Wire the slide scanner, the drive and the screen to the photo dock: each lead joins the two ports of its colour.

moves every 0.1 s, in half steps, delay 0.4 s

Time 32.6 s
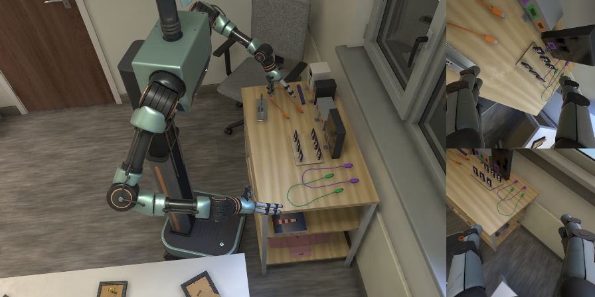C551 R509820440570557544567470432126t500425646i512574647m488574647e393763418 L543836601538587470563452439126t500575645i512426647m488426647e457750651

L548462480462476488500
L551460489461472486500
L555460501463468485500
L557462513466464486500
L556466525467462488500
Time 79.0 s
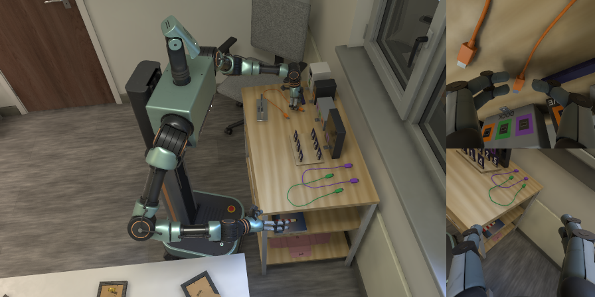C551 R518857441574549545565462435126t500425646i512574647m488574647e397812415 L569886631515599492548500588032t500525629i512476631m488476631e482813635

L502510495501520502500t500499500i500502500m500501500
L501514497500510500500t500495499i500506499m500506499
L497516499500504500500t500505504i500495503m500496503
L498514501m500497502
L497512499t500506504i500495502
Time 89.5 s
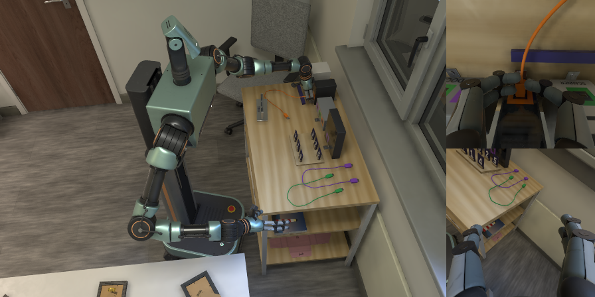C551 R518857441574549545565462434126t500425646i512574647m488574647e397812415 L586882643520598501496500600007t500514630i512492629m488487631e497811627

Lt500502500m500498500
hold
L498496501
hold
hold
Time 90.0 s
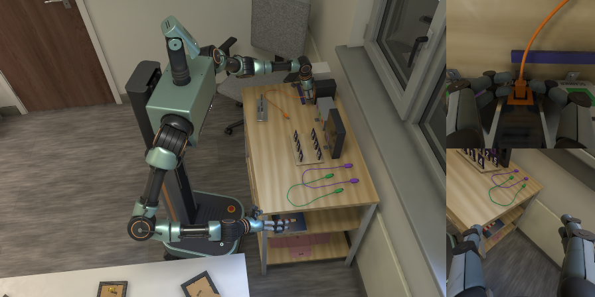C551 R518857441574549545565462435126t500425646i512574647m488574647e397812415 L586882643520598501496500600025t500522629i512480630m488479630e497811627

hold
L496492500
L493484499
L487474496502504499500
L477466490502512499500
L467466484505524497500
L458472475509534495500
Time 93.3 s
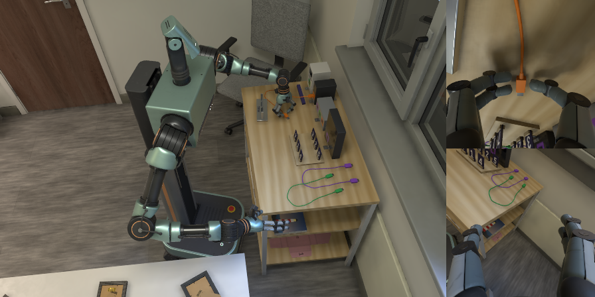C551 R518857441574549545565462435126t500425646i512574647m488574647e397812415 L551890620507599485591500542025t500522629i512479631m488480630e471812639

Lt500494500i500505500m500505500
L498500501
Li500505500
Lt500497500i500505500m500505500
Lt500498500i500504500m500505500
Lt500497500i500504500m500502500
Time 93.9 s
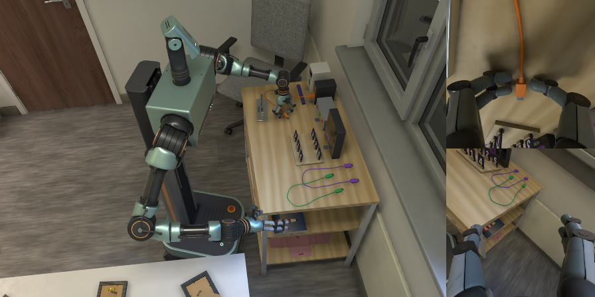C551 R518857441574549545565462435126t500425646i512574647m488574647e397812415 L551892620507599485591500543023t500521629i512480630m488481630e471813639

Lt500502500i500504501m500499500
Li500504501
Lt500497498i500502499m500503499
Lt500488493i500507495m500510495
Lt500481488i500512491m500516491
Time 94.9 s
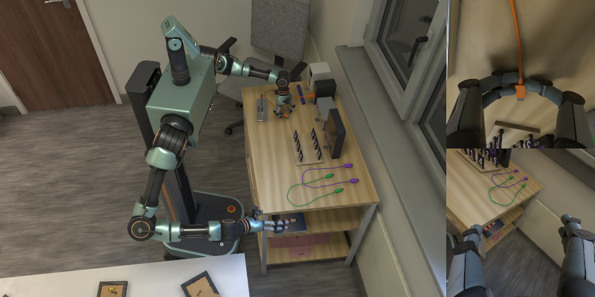C551 R518857441574549545565462434126t500425646i512574647m488574647e397812415 L551892620507599485591500543008t500514629i512491629m488487630e470813639

hold
hold
L498492501
L499482498
L503466494501494497500
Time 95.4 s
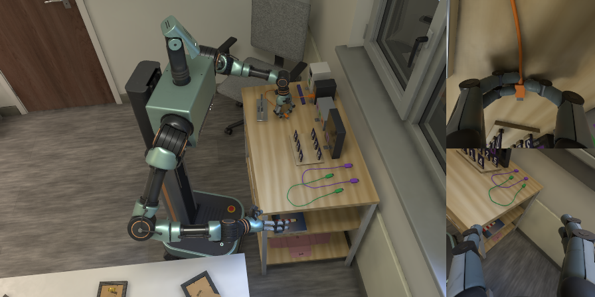C551 R518857441574549545565462435126t500425646i512574647m488574647e397812415 L551892620507599485590500543008t500514629i512491629m488486630e471813639

L510454488503486496500
L517446480503474494500
L526442473507464492500
L535446464508454489500
L540450456504446487500
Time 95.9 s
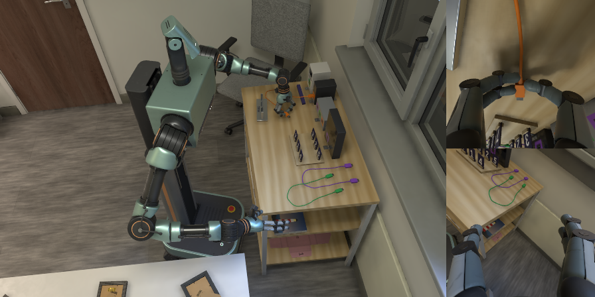C551 R518857441574549545565462435126t500425646i512574647m488574647e397812415 L551887619509599486589499545007t500514629i512491629m488486630e470811641

L544464455501444488500
L544478455496444493500
L546496454492444497500
L547510455489446501500
L548518454487446505500
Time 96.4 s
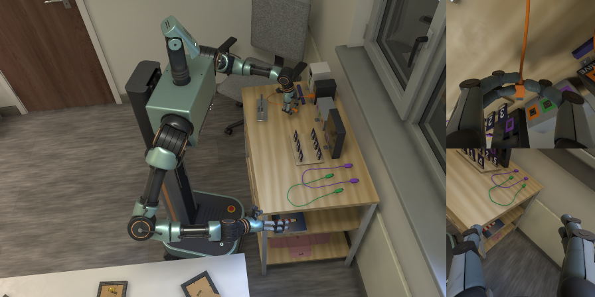C551 R518857441574549545565462435126t500425646i512574647m488574647e397812415 L561873610521598497564489576007t500514629i512492629m488486630e473812639

L546522458489448506500
L543524466492458506500
L539522475496470505500
L531522486498482501500
L524522494500492500500
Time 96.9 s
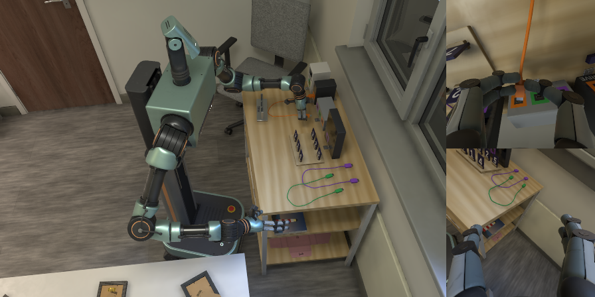C551 R518857441574549545565462434126t500425646i512574647m488574647e397812415 L574875598521598499517497598007t500514629i512492629m488486630e483825618

L515516499
L508508503
L502504504
hold
hold
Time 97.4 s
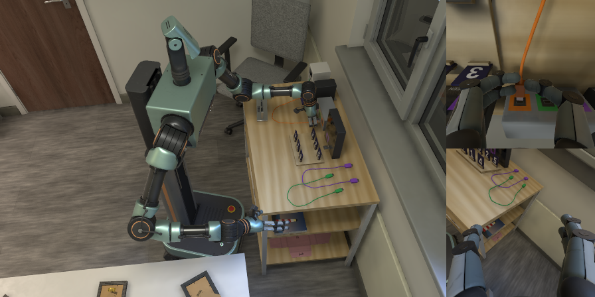C551 R518857441574549545565462434126t500425646i512574647m488574647e397812415 L584882593518598501497500600007t500514629i512492629m488486630e494826604

L500496500501496497500
L504494498502496495500
L508496498500498496500
L512498501
L514498502
L514498502
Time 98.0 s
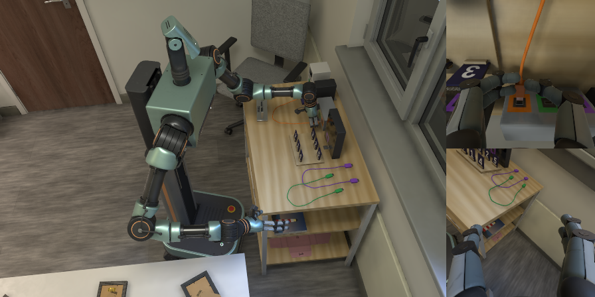C551 R518857441574549545565462435126t500425646i512574647m488574647e396812415 L585882594519598501496499600007t500514629i512492629m488486630e495826603

L514496502
L519496501
L522496502
L524494503
L522494502501500497500
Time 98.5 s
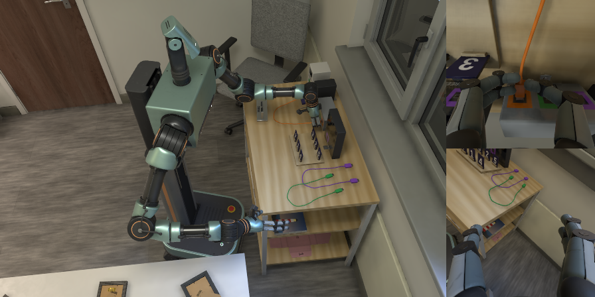C551 R518857441574549545565462435126t500425646i512574647m488574647e397812415 L587882594520598502495500600007t500514629i512492629m488486630e497825602

hold
hold
hold
L507496501
L503496501
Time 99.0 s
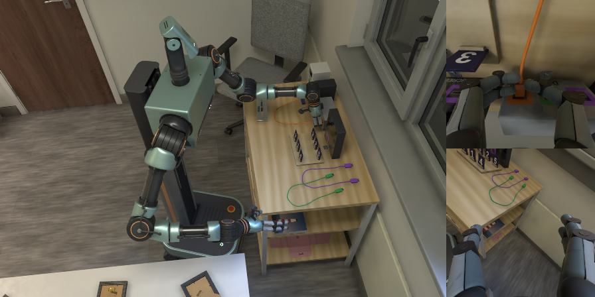C551 R518856441575549545565461435126t500425646i512574647m488574647e397812415 L590882594520598502495499600007t500514629i512492629m488486631e500824600

L498498501
L493498499
L493498499
hold
hold
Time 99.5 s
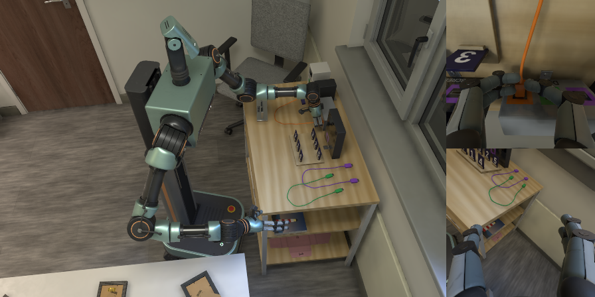C551 R518857441575549545565462434126t500425646i512574647m488574647e397812415 L590882594520598502494499600007t500514629i512492629m488487631e499824601

L496498500t500482488i500512493m500517491
Lt500491493i500503497m500508495
Lt500503499i500493501m500498499
Lt500507500i500489502m500494500
Lt500508501i500489502m500493500
L498498501
Lt500502500i500497500m500498500
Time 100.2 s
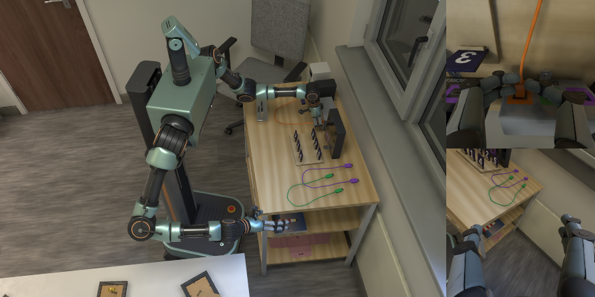C551 R518857441574549545565462434126t500425646i512574647m488574647e396812415 L590882594521598502494499600008t500514629i512491629m488487631e498824601

hold
Lt500499500i500501500
hold
L496494502
L494488501
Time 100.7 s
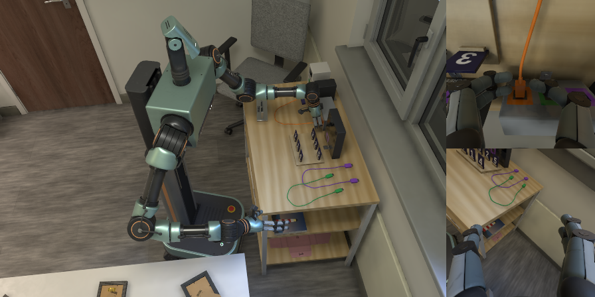C551 R518857441574549545565462435126t500425646i512574647m488574647e396812415 L589882594520598502495499600025t500522630i512480631m488480631e498824601

L489478501499498498500
L486468503499496498500
L480464510500492496500
L473464517498486492500
L465466523496480488500
L461472529495474487500
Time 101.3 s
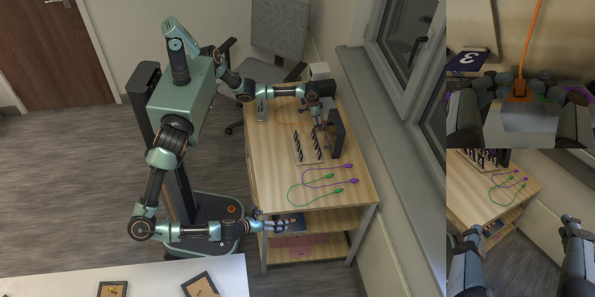C551 R518857441574549545565462434126t500425646i512574647m488574647e396812415 L588880594521598502494499600023t500521630i512481631m488480631e497825602

L461478529494474489500
L466480525495476491500
L474484520496480493500
L482490514497486495500
L489494508
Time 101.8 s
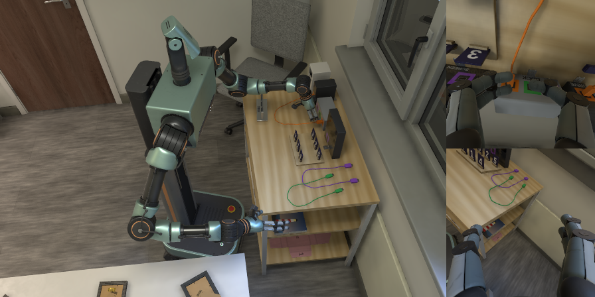C551 R518857441574549545565462435126t500425646i512574647m488574647e397812415 L581871598529596504479502598023t500521630i512481631m488480631e487826613

hold
hold
hold
hold
hold
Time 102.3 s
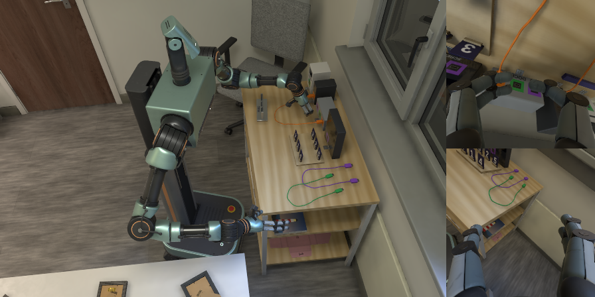C551 R518857441574549545565462435126t500425646i512574647m488574647e397812415 L575868603534594506464507593023t500521630i512481631m488480631e480823623

B500499494
B499498483
B498496470
B498494459
B498492449
B497491439
B496491434
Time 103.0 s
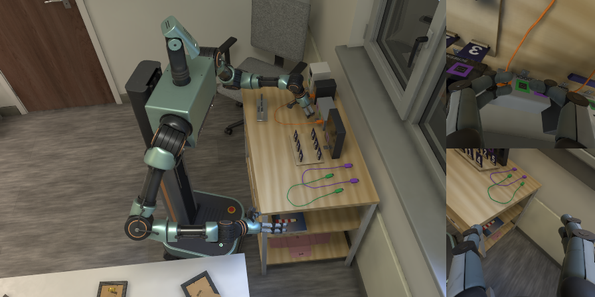C551 R515857437576549542563462432126t500425646i512574647m488574647e394812416 L577868598533594504468507594023t500521630i512481631m488480631e482823621

B496490428
B496489423
B496489423
B496490425
B496490428
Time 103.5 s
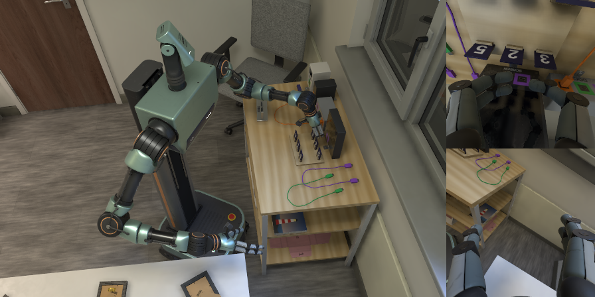C551 R490857416583549525547462420126t500425646i512574647m488574647e369812421 L586868559534594497489507599023t500521630i512481631m488480631e497823605

B496490430
B497491438
B497493447
B498494457
B499496468
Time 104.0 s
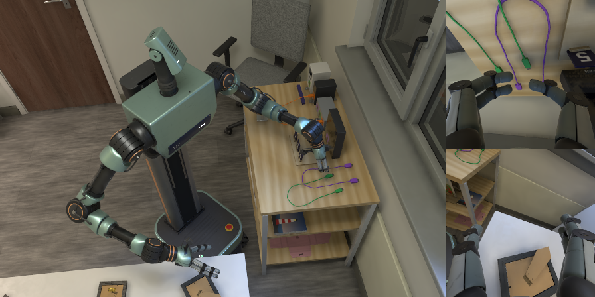C551 R452857398587549501522462410126t500425646i512574647m488574647e337812436 L584868508532594488517507598023t500521630i512481631m488480631e511823576

B499497479
hold
hold
L499498503
hold
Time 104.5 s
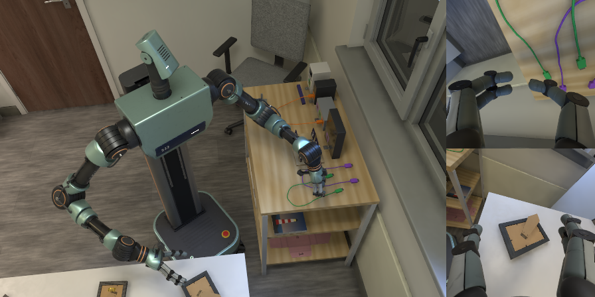C551 R427857392586549486507462408126t500425646i512574647m488574647e319812451 L576868479529594483534507594023t500521630i512481631m488480631e517823556

hold
hold
L502500504500496500500t500501500i500499500
L508504507501492502500
L518508513502484504500
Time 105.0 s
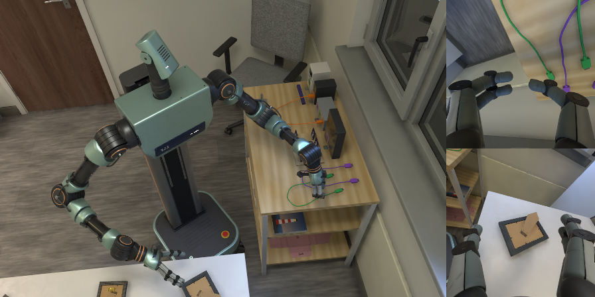C551 R427857392586549485506462408126t500425646i512574647m488574647e318812452 L576868478529594483534507594023t500521630i512481631m488480631e517823555

L527512517501476506500
L534512523499468507500
L539510527500466509500
L542510528500464509500
L541512526502464508500
L538520525504464512500
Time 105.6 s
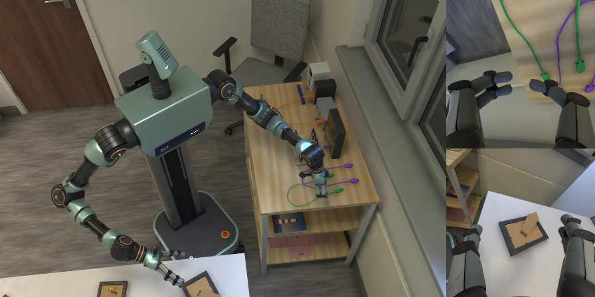C551 R426857392586549485506462408126t500425646i512574647m488574647e318812452 L579870480528595487523507597025t500522630i512480631m488480631e518823553

L537526524505466513500
L533530519505470513500
L529532517505474513500
L521532514503482510500
L513532511503488505500
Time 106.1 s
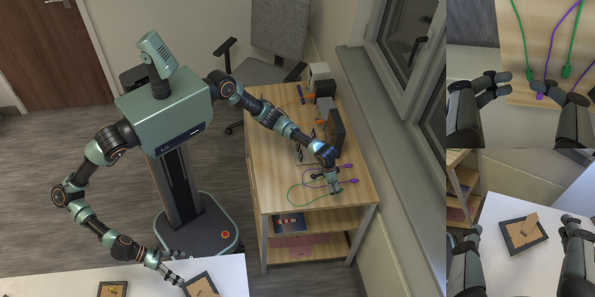C551 R426857392586549485506462408126t500425646i512574647m488574647e318812452 L590874487522598497489506599025t500522630i512480631m488480631e524819548

L504524507502494504500
L499514503500498500500
hold
L498500501
hold
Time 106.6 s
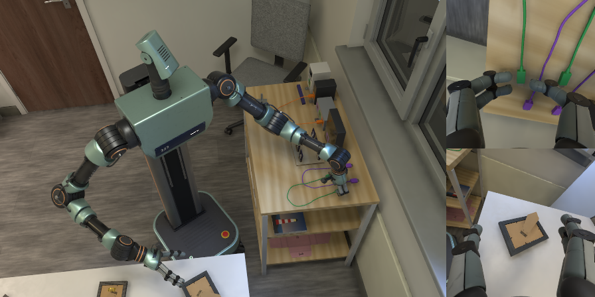C551 R427857392586549485506462408126t500425646i512574647m488574647e318812452 L597884492511599504468500595025t500522630i512480631m488480631e527817537

hold
L500504500
L500514500
L498522501
L498524501
L498518501
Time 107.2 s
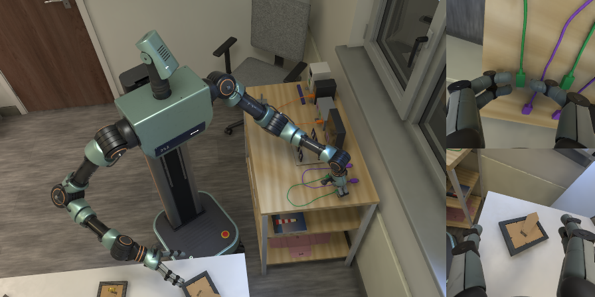C551 R427857392586549485506462408126t500425646i512574647m488574647e318812452 L597886492511599504467500594025t500522630i512480631m488480631e527817536

L498510501
hold
hold
Lt500495500i500504500m500504500
Li500505500m500505500
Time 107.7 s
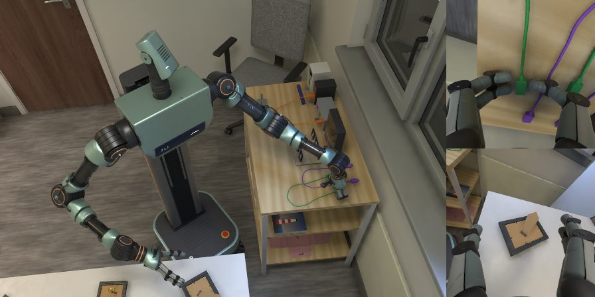C551 R427857392586549485506462408126t500425646i512574647m488574647e318812452 L597891491511599504467500594025t500522630i512480631m488480631e527817534

Lt500495500m500505500
Lt500497500i500505500m500505500
Lt500497500i500505501m500505500
Lt500502500m500500499
Li500505500m500499499
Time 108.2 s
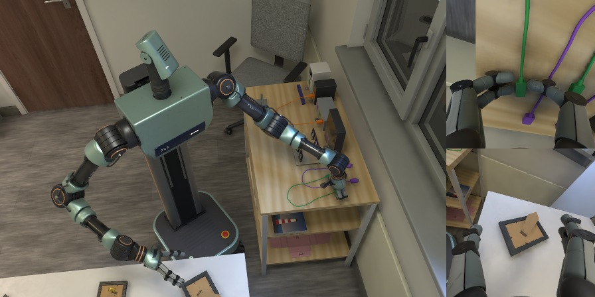C551 R427857392586549485506462408126t500425646i512574647m488574647e318812452 L597892491511599504467500594017t500518630i512484630m488483631e527817534

Li500505500
Li500505500
Li500505500
Lt500494498i500502499m500503499
Lt500486493i500507495m500509496
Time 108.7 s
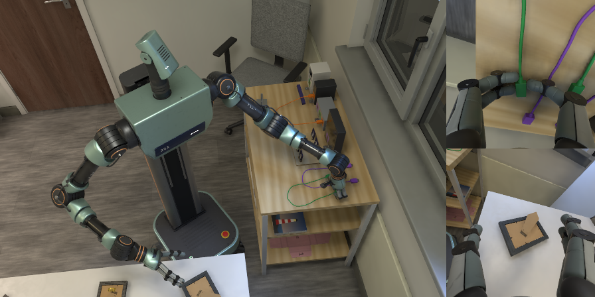C551 R426857392586549485506462408126t500425646i512574647m488574647e318812452 L597892491511599504467500594013t500518630i512490631m488485630e527817534

Lt500480488i500513491m500515492
Lt500480487i500515490m500517491
Lt500480486
Li500516490
L498500501t500480486m500517491
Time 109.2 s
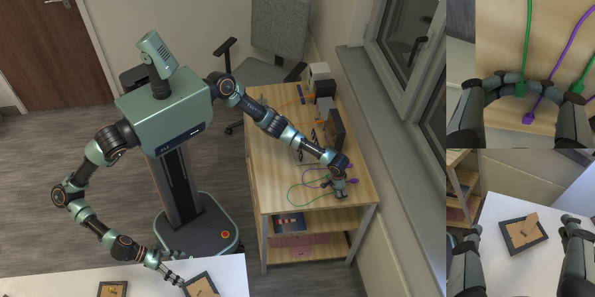C551 R427857392586549485506462408126t500425646i512574647m488574647e318812452 L597892492511599504467500594009t500516629i512493630m488486630e527817534

hold
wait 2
L498492501
L496480502
L490462503496502497500
L479446502495502494500
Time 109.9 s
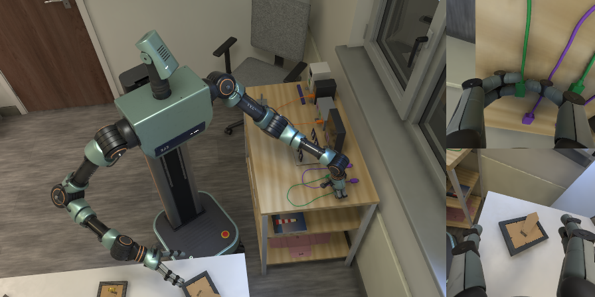C551 R426857392586549485506462408126t500425646i512574647m488574647e318812452 L597892491511599504467500594008t500515630i512493630m488486630e526817534

L462440502492502489500
L450438499488502486500
L433444497485502485500
L416452494485502485500
L411462494489504488500
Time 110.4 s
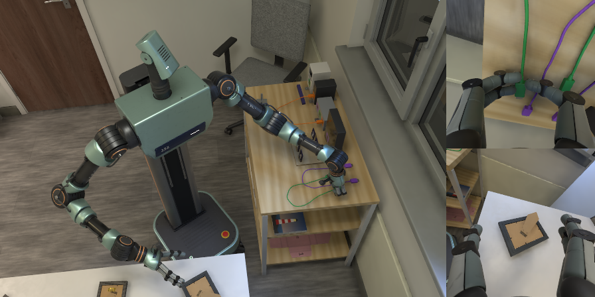C551 R427857392586549485506462408126t500425646i512574647m488574647e318812452 L595885491513599502468503595008t500515630i512493630m488486630e526818541

L416472494493504490500
L437480497495502494500
L460486496495500496500
L481490499
L494496501
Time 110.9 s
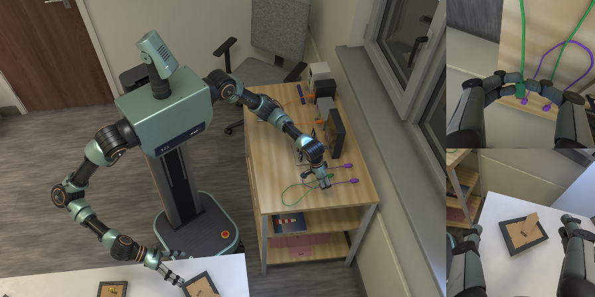C551 R427856392586549485506462408126t500425646i512574647m488574647e318812452 L576871490527596490472517594008t500515630i512493630m488486630e519819563

hold
L499498503
hold
B500500505
B501498516
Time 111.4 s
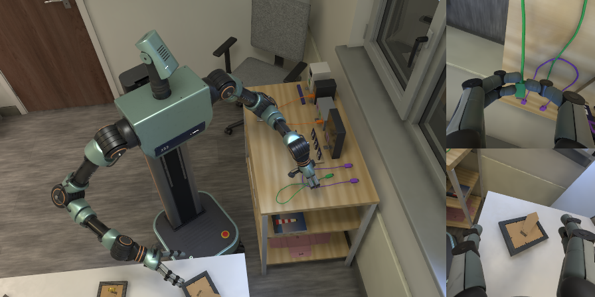C551 R426857392586549485506462408126t500425646i512574647m488574647e318812452 L566868489531594487473521594008t500515630i512493630m488486630e515819568

B502497531
B504495545
B505495557
B505494565
B505493570
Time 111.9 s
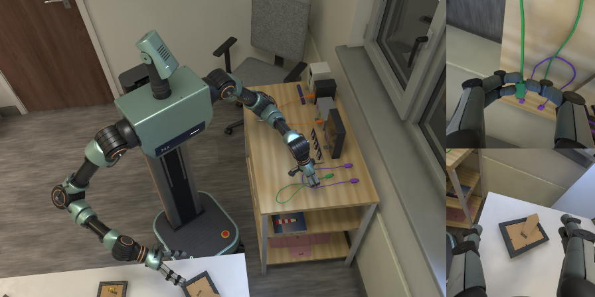C551 R429857392586549487508462408126t500425646i512574647m488574647e319812450 L567868492531594488471521593008t500515630i512493630m488486630e514819570

B505493571
B505493571
B505494567
B505495557
B504496547
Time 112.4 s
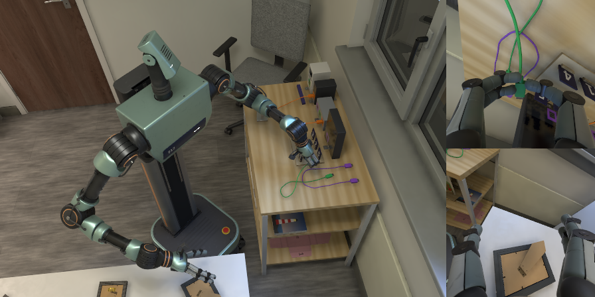C551 R455857395587549506528462412126t500425646i512574647m488574647e335812428 L568868522533594495452521585008t500515630i512493630m488487630e500819587

B502497535
B501498521
hold
hold
hold
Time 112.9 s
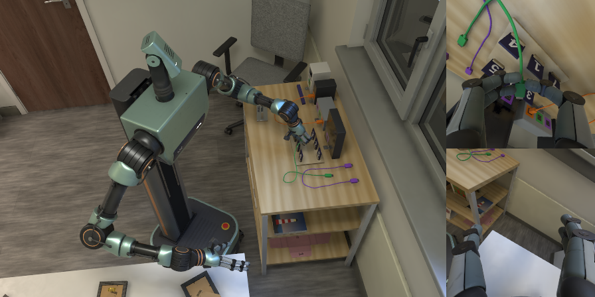C551 R482857404583549526547462421126t500425646i512574647m488574647e358812408 L563868554533594503433521571008t500515630i512493630m488487630e481819601

hold
hold
hold
L501500511500504500500
L507500521501508502500
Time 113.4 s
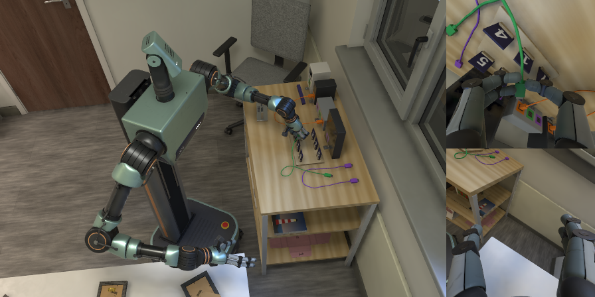C551 R486857406582549529550462423126t500425646i512574647m488574647e361812406 L561868559533594504431521569008t500515630i512493630m488487630e478819603

L514504540502516504500
L522508559505524506500
L528508576509528504500
L533506584513532502500
L534504586513534504500
L533502584512534505500
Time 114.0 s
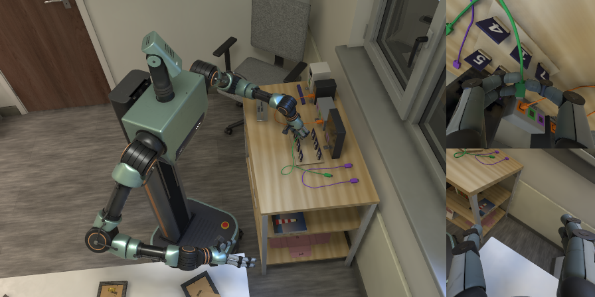C551 R486857406582549529550462423126t500425646i512574647m488574647e361812406 L563869563532595503435520573008t500515630i512493630m488487630e479814608

L531504581508532507500
L529508577506532512500
L528514571503530514500
L530520566501528515500
L529526555500524513500
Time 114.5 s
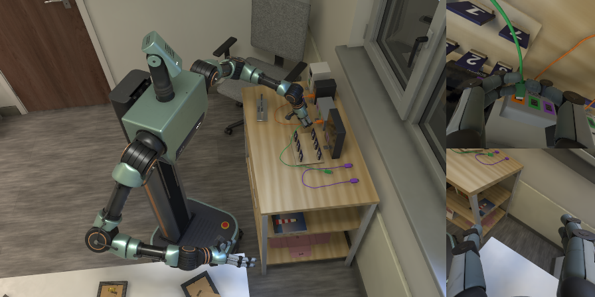C551 R486857406582549529550462423126t500425646i512574647m488574647e361812406 L571871585528596504459509591008t500515630i512493630m488487630e485800617

L528528540499518512500
L524528524501512506500
L519524510
L513516504
L508508503502500499500
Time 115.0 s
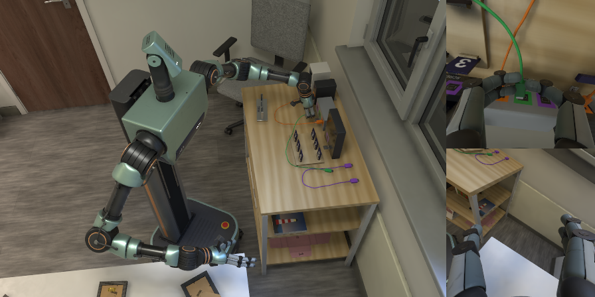C551 R486857406582549529550462423126t500425646i512574647m488574647e361812406 L579876604516599499483503599008t500515630i512493630m488487630e492802612

hold
hold
hold
hold
hold
